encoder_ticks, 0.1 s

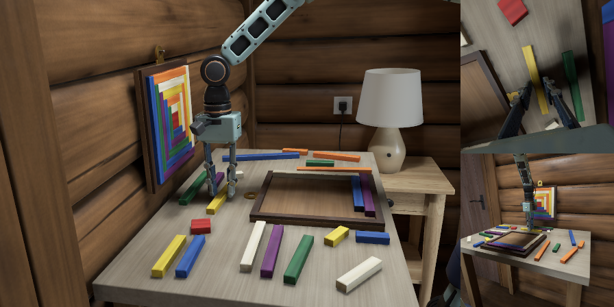R joints 23 68 29 73 -37 48 -72, 629 -65 32, 0 0 -100, 100 -5 0, 32. Torso joints 442. Base. Camera 375 802 403, 24 -92 -30, -97 -24 -5
2314,2822,2383,2879,1624,2597,1232,32,442,0,0,2048

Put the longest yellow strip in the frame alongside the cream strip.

2314,2822,2383,2879,1624,2598,1231,14,442,0,0,2048
